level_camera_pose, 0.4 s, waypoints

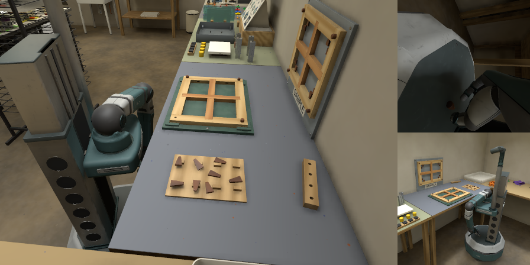R -324 1079 796, -57 73 -37, 55 0 -84, 17, tips 15 25 124, 15 70 126, 6 44 74. Base. Camera 1366, 1 62 79, 100 -1 0
R419770449443573463555500416017t500500500i500500500m500500500 B500500500

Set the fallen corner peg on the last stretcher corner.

R419773449442571461556501417017i500500499m500500499
